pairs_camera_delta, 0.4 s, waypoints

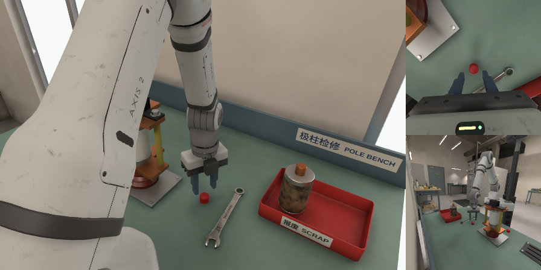R 4 139 750, 0 83 56, 90 -24 37, 42. Base. Camera 594, 0 -83 -56

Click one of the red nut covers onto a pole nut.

position x=+1 y=+33 z=+24 rotation rx=+0.1 ry=-1.9 rz=-1.3 | base forward=+0 left=+0 turn_left=+0.0
